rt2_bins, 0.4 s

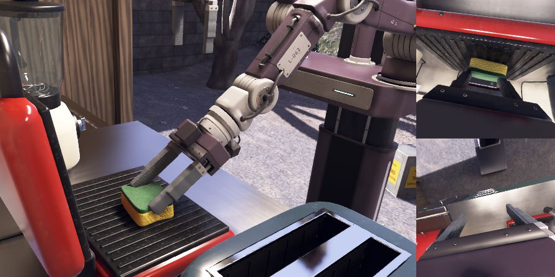R 433 -179 287, 0 0 -100, 0 100 0, 110. L 724 91 88, 78 -12 -61, 15 99 -1, 69. Camera 1029 580 428, -61 -69 -38, -76 64 7

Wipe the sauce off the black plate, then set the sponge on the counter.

0 128 126 128 128 128 128 0 113 108 128 127 128 121 99
